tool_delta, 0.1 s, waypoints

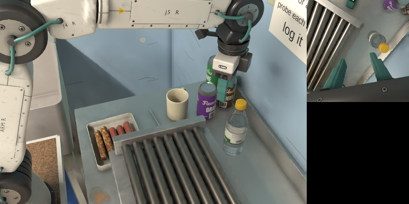R 161 534 611, 0 100 -1, 49 1 87, 50. Camera 846, -3 68 73, 100 4 0

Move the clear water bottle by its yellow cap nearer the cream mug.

R474563526499500521500
